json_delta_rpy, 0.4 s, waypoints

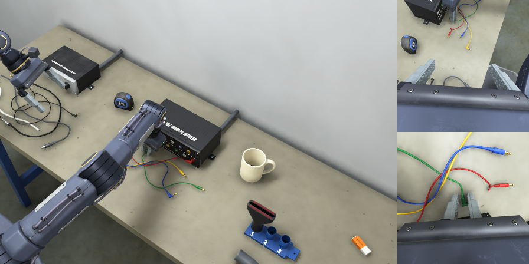R 642 -186 15, 0 18 -98, 0 98 18, 18. L 502 78 237, 17 -59 -79, -96 -28 0, 110. Camera -52 -854 1233, 55 36 -76, 58 -81 3

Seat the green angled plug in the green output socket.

{"right": {"position": {"x": 0.1, "y": 0.5, "z": -3.7}, "rotation": {"roll": 0.1, "pitch": 0.2, "yaw": -0.1}, "grip": 0.01}, "left": {"position": {"x": 0.3, "y": 0.0, "z": -0.3}}}
